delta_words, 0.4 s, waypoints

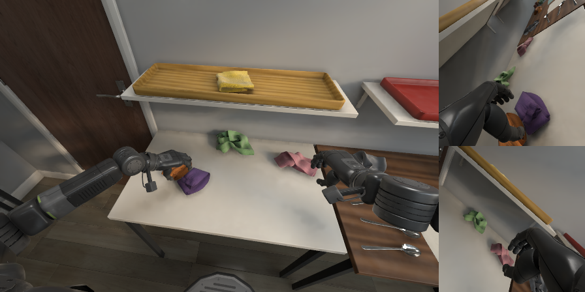R 288 427 303, -1 94 34, -3 -34 94, 30, tips 15 24 124, 21 69 125, 4 69 125, -13 70 121, -27 71 110. L -157 582 415, 8 98 20, -83 18 -54, 64, tips 15 -7 124, 21 -86 125, 4 -87 125, -13 -87 121, -27 -89 109. Base. Head 8 46. Camera 707, 0 72 69, 100 0 0

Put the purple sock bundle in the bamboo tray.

R right 0 open 1t500500500r500500501l500500500 L right 3 down 13 away 1 tipnear 3 ccw 8 tipright 4 close 1t500500500i500500500m500501500r500500500l500500500 B500500500 E501500
